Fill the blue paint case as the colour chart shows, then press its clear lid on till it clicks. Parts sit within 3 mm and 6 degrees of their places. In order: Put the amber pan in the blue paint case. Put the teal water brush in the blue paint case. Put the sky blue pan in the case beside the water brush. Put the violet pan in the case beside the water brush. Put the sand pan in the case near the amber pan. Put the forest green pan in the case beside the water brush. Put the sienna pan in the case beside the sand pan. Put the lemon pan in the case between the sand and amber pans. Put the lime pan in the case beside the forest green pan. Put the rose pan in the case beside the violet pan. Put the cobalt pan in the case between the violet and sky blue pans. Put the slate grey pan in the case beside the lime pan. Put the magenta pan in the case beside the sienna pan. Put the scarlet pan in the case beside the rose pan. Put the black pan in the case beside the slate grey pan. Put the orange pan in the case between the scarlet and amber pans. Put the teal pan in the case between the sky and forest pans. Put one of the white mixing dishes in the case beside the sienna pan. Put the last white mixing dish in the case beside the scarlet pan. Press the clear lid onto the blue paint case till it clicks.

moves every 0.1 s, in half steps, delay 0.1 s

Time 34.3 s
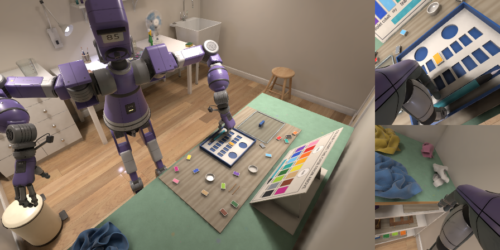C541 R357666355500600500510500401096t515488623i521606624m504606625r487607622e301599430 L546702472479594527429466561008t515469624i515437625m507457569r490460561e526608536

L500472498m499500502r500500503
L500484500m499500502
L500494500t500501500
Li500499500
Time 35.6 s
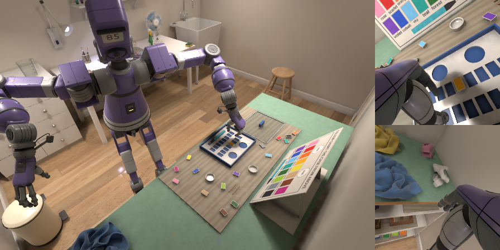C541 R357666355500600500510500401096t515488623i521606624m504606625r487607622e301599430 L561697461482597517419475553021t515478624i515429625m506456574r490460566e529612533

L585496434491484489500
L583498434491484489500e518540437
L583498434491482487500
L585498432491482487500
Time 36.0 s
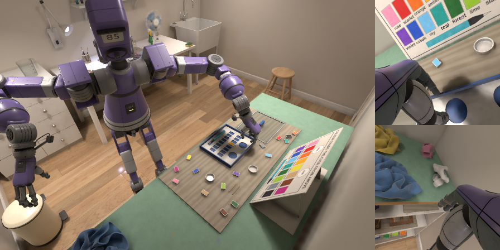C541 R357666355500600500510500401096t515488623i521606624m504606625r487607622e301599430 L581696445488599508410486542021t515478624i515429625m506456574r490460566e534624517

L583502434493482487500
L574502441493484485500
L563506450493484485500
L546508464493486487500
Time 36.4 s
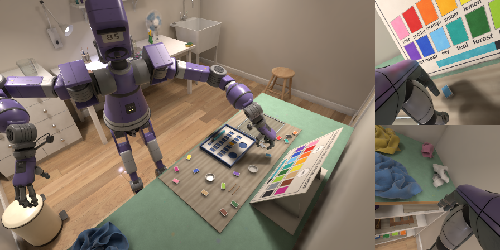C541 R357666354500600500510500401096t515488623i521606624m504606625r487607622e301599430 L596697433495600503406494533021t515478624i515429625m506456574r490460566e535630504

L528512477495490491500
L515512489499494494500
L506510497
hold
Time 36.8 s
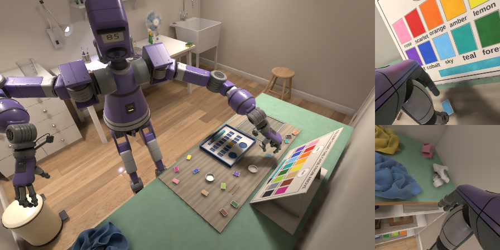C541 R357666355500600500510500401096t515488623i521606624m504606625r487607622e301599430 L602699429500600500404500526021t515478624i515429625m506456574r490460566e535634495

hold
hold
L498518502
L498534502500502500500
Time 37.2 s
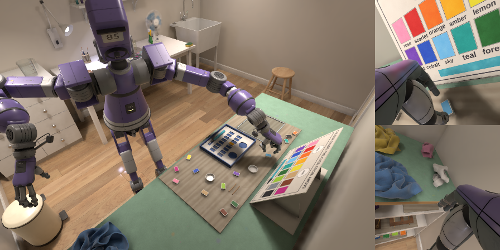C541 R357666355500600500510500401096t515488623i521606624m504606625r487607622e301599430 L602700429500600500403500526021t515478624i515429625m506456574r490460566e534634494

L498534500
L500526500
L500514500
L500504500
